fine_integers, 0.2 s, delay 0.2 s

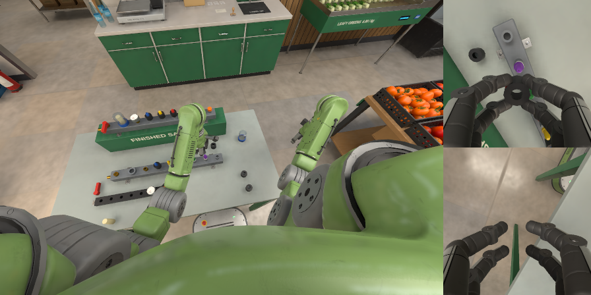R 404 -478 971, 0 0 -100, -42 91 0, 22, tips 18 -19 146, 18 19 147, -18 19 146, -18 -19 146. L 449 25 979, 0 -1 -100, -92 40 0, 11, tips 19 13 145, 18 -14 145, -18 -13 146, -18 13 145. Base. Head -10 62. Camera 97 -13 1632, 46 -8 -88, -18 -98 0
40352,-47762,97103,6836,-30657,-60,2237,1843,-1908,14632,1842,1929,14655,-1842,1928,14644,-1842,-1931,14644,44892,2506,97901,17190,-26265,95,1086,1871,1278,14538,1842,-1408,14525,-1842,-1330,14550,-1842,1302,14535,0,0,0,-1793,10795

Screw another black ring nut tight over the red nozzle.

40369,-47770,97090,6836,-30654,-49,2211,1842,-1916,14631,1842,1876,14652,-1842,1958,14653,-1842,-1893,14669,44289,11392,97773,23942,-20324,12,0,1842,626,14236,1842,-354,14123,-1842,-278,14150,-1842,171,14093,-3,-3,-1,-1808,10784
